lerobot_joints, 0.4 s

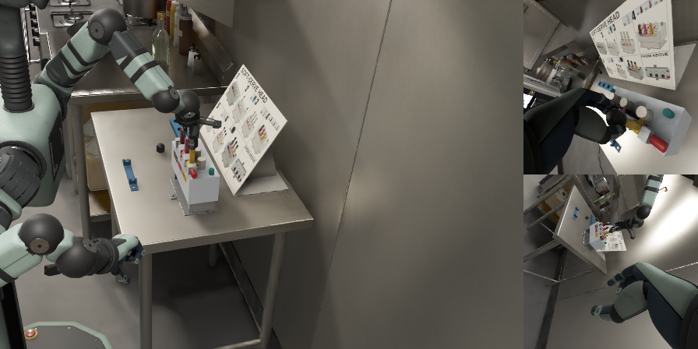R joints 129 104 90 112 83 -42 -139, 342 -384 1117, 34 17 -93, 30 91 28, 28, tips 13 11 104, 13 67 106, 5 37 62, -8 34 55. L joints 148 -12 28 102 61 -44 70, 466 172 1080, -1 1 -100, -10 -99 -1, 21, tips 13 -23 104, 20 -57 105, 5 -56 105, -8 -34 53. Torso joints 764. Base. Camera 434 -1265 1954, 14 82 -56, 99 -10 10
{"right_j1.pos": 128.8, "right_j2.pos": 104.3, "right_j3.pos": 90.3, "right_j4.pos": 112.2, "right_j5.pos": 83.3, "right_j6.pos": -42.5, "right_j7.pos": -138.6, "right_grip.pos": 35, "right_thumb_x.pos": 12.5, "right_thumb_y.pos": 11.3, "right_thumb_z.pos": 104.4, "right_index_x.pos": 12.7, "right_index_y.pos": 67.4, "right_index_z.pos": 105.7, "right_middle_x.pos": 4.8, "right_middle_y.pos": 36.7, "right_middle_z.pos": 62.1, "right_ring_x.pos": -8.3, "right_ring_y.pos": 33.7, "right_ring_z.pos": 55.3, "left_j1.pos": 147.7, "left_j2.pos": -12.0, "left_j3.pos": 28.4, "left_j4.pos": 101.5, "left_j5.pos": 61.4, "left_j6.pos": -44.1, "left_j7.pos": 70.0, "left_grip.pos": 26, "left_thumb_x.pos": 13.0, "left_thumb_y.pos": -23.2, "left_thumb_z.pos": 103.9, "left_index_x.pos": 20.3, "left_index_y.pos": -57.3, "left_index_z.pos": 105.0, "left_middle_x.pos": 5.0, "left_middle_y.pos": -55.5, "left_middle_z.pos": 104.5, "left_ring_x.pos": -8.4, "left_ring_y.pos": -33.7, "left_ring_z.pos": 53.0, "t1.pos": 764.4, "forward.pos": 0.0, "left.pos": 0.0, "turn_left.pos": 0.0}

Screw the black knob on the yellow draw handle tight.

{"right_j1.pos": 128.7, "right_j2.pos": 104.2, "right_j3.pos": 90.2, "right_j4.pos": 112.1, "right_j5.pos": 83.2, "right_j6.pos": -42.4, "right_j7.pos": -138.7, "right_grip.pos": 36, "right_thumb_x.pos": 12.5, "right_thumb_y.pos": 10.9, "right_thumb_z.pos": 104.4, "right_index_x.pos": 12.7, "right_index_y.pos": 66.7, "right_index_z.pos": 105.3, "right_middle_x.pos": 4.8, "right_middle_y.pos": 37.1, "right_middle_z.pos": 61.5, "right_ring_x.pos": -8.3, "right_ring_y.pos": 33.9, "right_ring_z.pos": 55.1, "left_j1.pos": 158.3, "left_j2.pos": 2.1, "left_j3.pos": 29.3, "left_j4.pos": 124.0, "left_j5.pos": 44.2, "left_j6.pos": -10.0, "left_j7.pos": 38.9, "left_grip.pos": 6, "left_thumb_x.pos": 17.0, "left_thumb_y.pos": -57.3, "left_thumb_z.pos": 86.9, "left_index_x.pos": 17.2, "left_index_y.pos": -37.2, "left_index_z.pos": 98.0, "left_middle_x.pos": 4.6, "left_middle_y.pos": -39.5, "left_middle_z.pos": 96.5, "left_ring_x.pos": -8.4, "left_ring_y.pos": -33.7, "left_ring_z.pos": 50.2, "t1.pos": 764.7, "forward.pos": 0.0, "left.pos": 0.2, "turn_left.pos": 0.0}
